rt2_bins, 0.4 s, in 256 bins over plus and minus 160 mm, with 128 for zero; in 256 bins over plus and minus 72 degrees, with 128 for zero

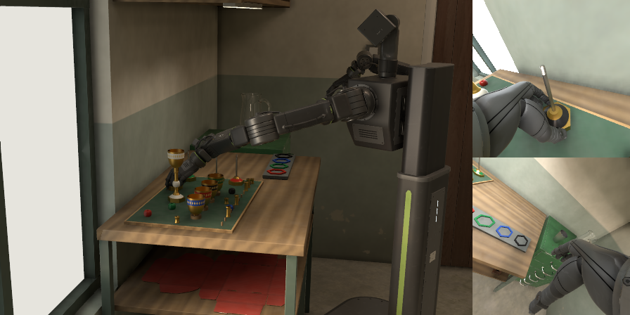R 441 -340 1030, 0 0 -100, 97 26 0, 81, tips 13 -10 103, 18 89 104, 3 90 105, -11 90 102, -24 88 86. L 611 483 787, 48 -8 -87, -17 -99 0, 31, tips 13 -9 105, 12 -68 105, 5 -37 55, -8 -33 49, -18 -33 45. Base. Camera -925 1950 1394, 63 -74 -23, -76 -65 1

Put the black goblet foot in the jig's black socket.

0 128 128 128 128 128 128 0 128 128 128 128 128 128 128 128 128 128 128 128 128 128 128 134 108 172 129 129 126 206 128 128 128 128 128 128 128 127 127 128 127 126 128 127 127 128 128 128
